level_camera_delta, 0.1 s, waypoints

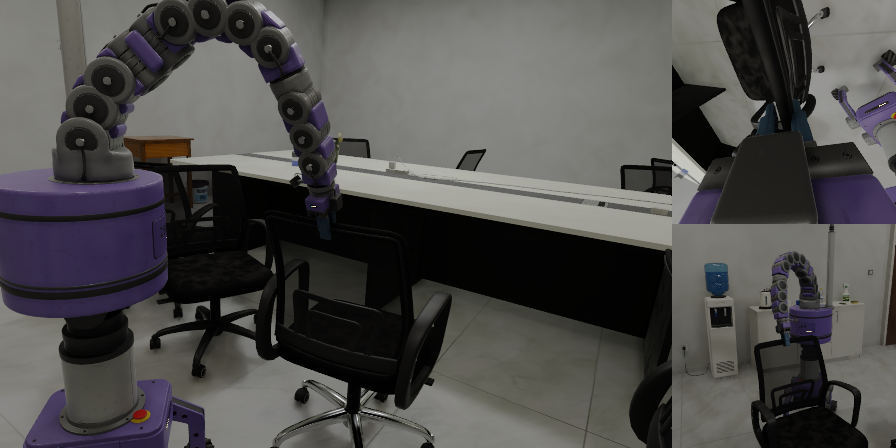R -5 316 1100, 16 94 32, -42 35 -83, 21. Base. Camera 1182, 1 26 97, 100 -5 0

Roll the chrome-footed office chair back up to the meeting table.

R500500501499498500479 B560570501
